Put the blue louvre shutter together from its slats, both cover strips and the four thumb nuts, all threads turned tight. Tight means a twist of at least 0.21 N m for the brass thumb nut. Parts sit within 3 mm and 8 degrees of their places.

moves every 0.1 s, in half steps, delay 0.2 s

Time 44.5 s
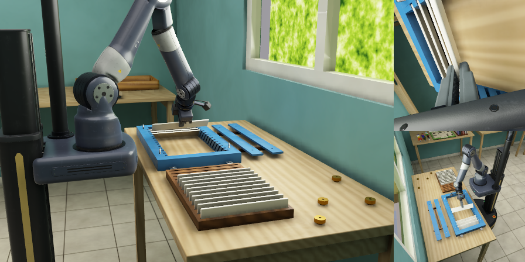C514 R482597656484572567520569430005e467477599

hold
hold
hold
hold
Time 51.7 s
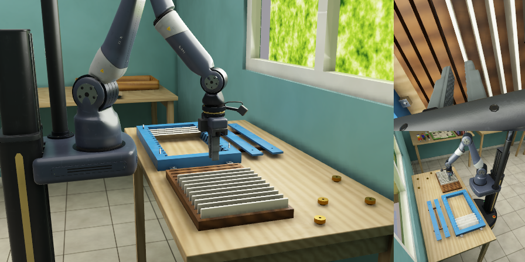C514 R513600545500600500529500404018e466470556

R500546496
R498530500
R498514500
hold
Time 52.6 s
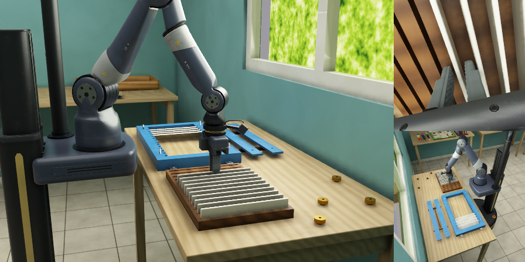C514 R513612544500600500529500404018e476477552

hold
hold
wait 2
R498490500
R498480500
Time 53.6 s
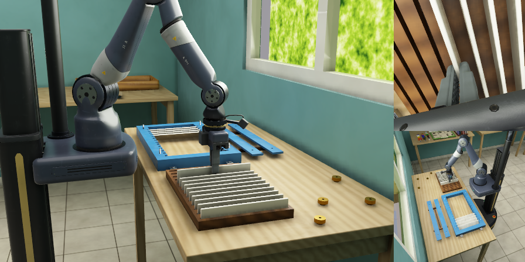C514 R513606544500600500529500404005e473475553

R481438566506500502500
R475452590512500503500
R472468604520502504500
R468478611527502506500
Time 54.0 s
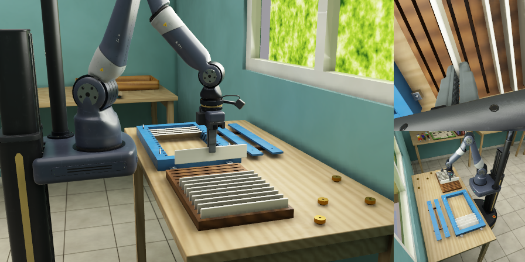C514 R511594552500600502529502404005e462468559

R469486613527500508500
R469492615527500508500
R471498617529500506500
R471500613529500506500
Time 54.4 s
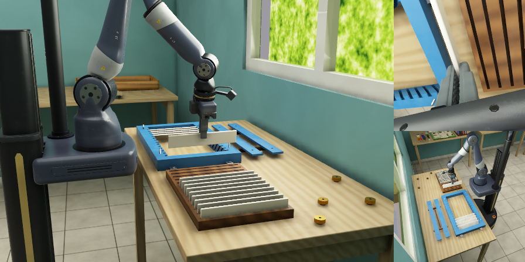C514 R504589578495598520527520406005e455465565

R469504613527500506500
R469506615527500506500
R471510613529502506500
R471512613529502506500
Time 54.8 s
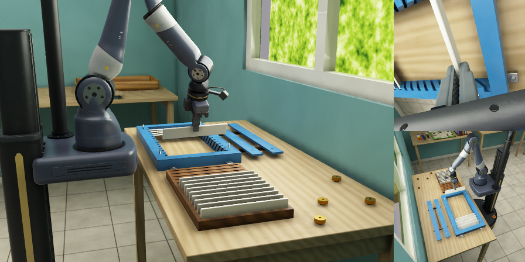C514 R497589603490592538526539412005e456465571

R470514611527502506500
R470518611527500506500
R472522608527500506500
R474524606527502506500
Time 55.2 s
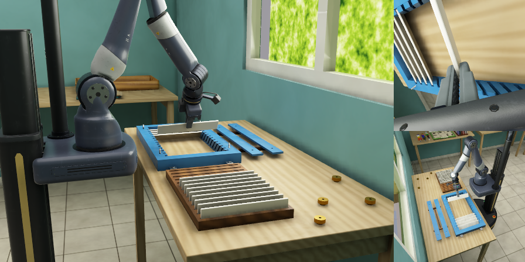C514 R490592627487583555523556421005e461468579

R477528594520502504500
R480530580514500503500
R485530559
R489528541
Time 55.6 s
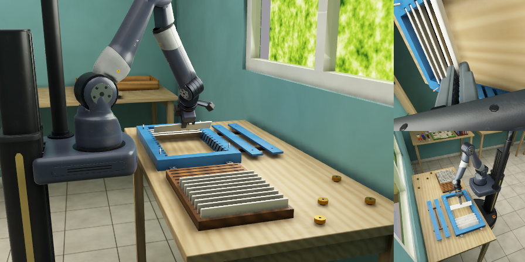C514 R485597649484572567520569431005e468475591

R494516521
hold
hold
hold
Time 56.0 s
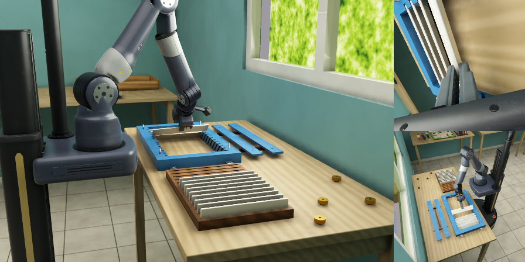C514 R483602656483571568520570432005e470480600

R500500498
hold
R498506504
R497512508502502500500
R495512508
R492508507500500500500
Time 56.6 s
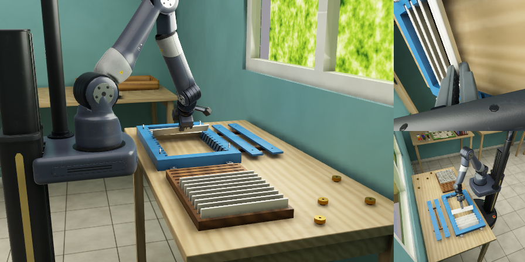C514 R483602657484571569520570432005e471481600

R495508508
R495512510500498502500
R495520518500496504500
R494528527498494504500
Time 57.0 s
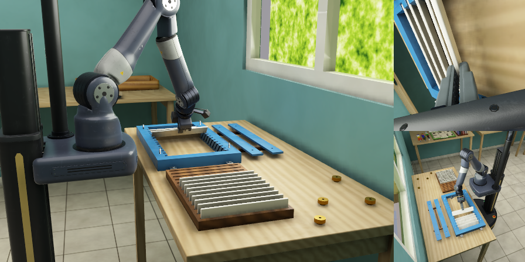C514 R481605659484571569520571432005e472483603

R492530531
R492528527
R493516515500500500500
R498504504
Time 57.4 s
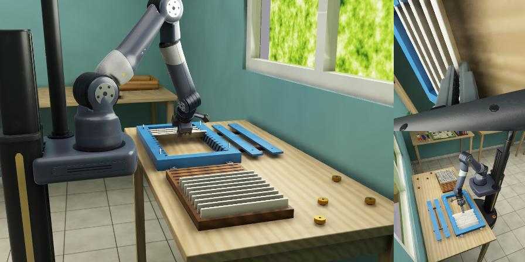C514 R480611664480571568520571432005e474488609

hold
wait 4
R500498496
hold
hold
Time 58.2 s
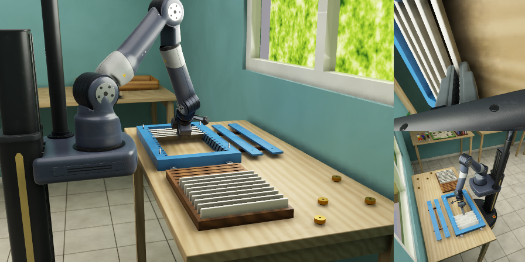C514 R480613667480571568520571432005e474490611

hold
R500498498500500500510
R500498498500500500509
hold
hold
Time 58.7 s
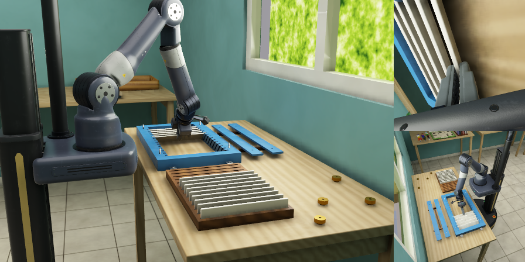C514 R480613666480571568520571432010e474490611

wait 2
R503482482
R509464461500500500504
R515454439498500500500
R520456422494500498500
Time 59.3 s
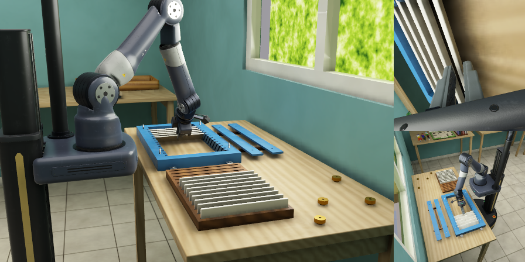C514 R480610664480571568520571432014e474489609

R525462408486500497500
R526470400480500496500
R526476396479500494500
R528480392477500494500
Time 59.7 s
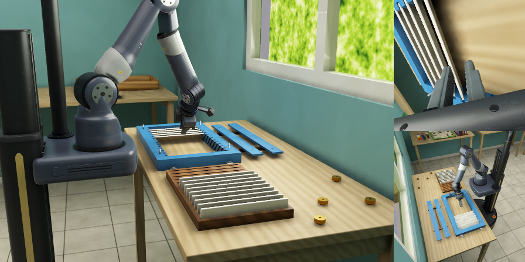C514 R485602647481576562521565427018e472479596

R530484389477500494500
R530486389477500494500
R528488390477500494500
R528490390477500494500
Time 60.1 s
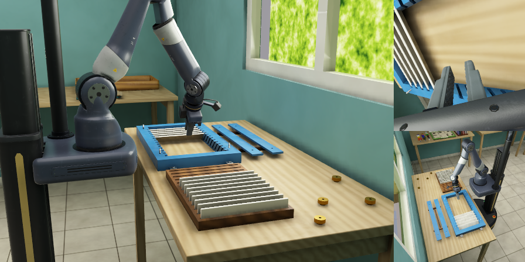C514 R492598624485585550524552418018e467472583

R529492387477500494500
R530492389477500494500
R530494389475500494500
R530494389475500494500
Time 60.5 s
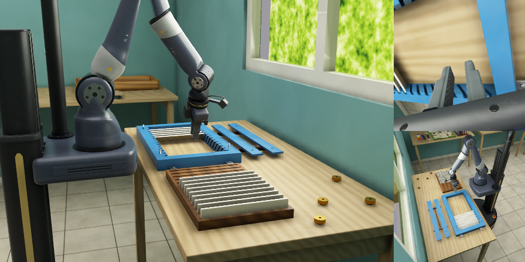C514 R498595600489593536526538411018e463468573

R530494389477500494500
R529496387477498494500
R529496387477498494500
R530496389477500494500
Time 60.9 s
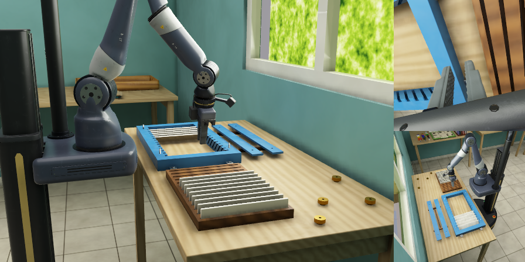C514 R503594580493597522527523407018e460467566

R528498394477500494500
R528500400479500494500
R524502416486500495500
R519502434
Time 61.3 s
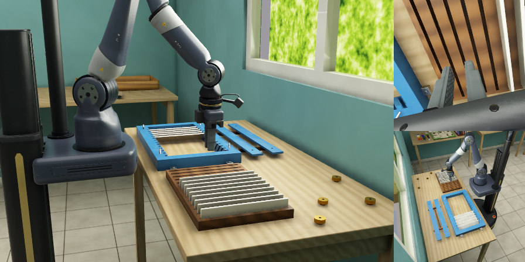C514 R510593553498600505528505404018e461467559

R511502461
hold
hold
hold
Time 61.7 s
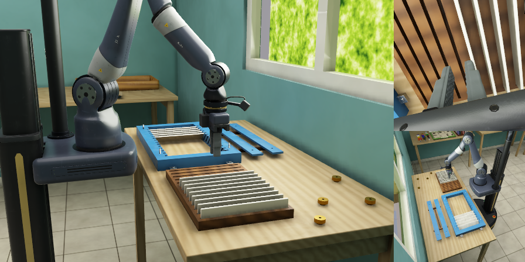C514 R514594542500600501528501404018e463469554

hold
hold
R498500502
hold
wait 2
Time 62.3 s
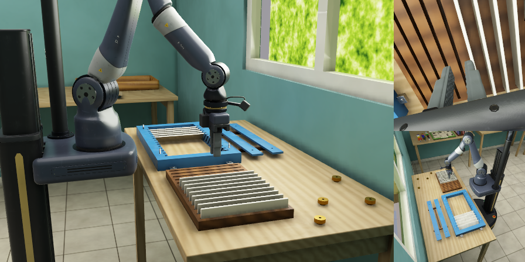C514 R513594542500600501528501404018e463469555

R503520488
R508540475
R508552475
R505554484
R501552492
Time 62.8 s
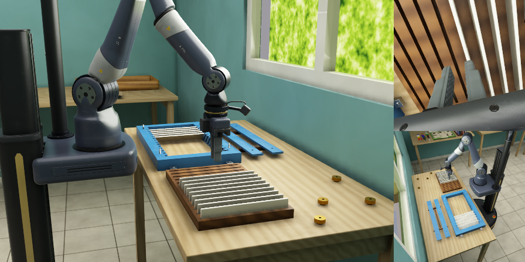C514 R514598540500600501528501404018e467471552

R500546498
R498530500
R498514500
hold
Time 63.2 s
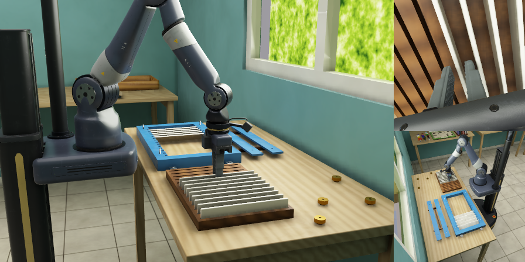C514 R515610537500600501528501404018e475477549

hold
R500498500500500500482
hold
hold
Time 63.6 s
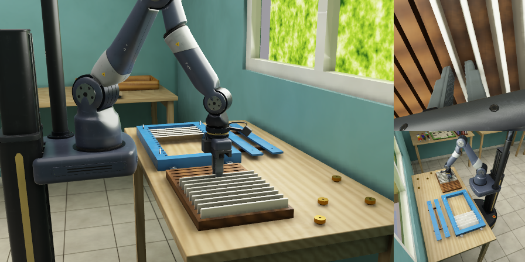C514 R515611537500600501528501404018e477478548

hold
hold
hold
R498492500
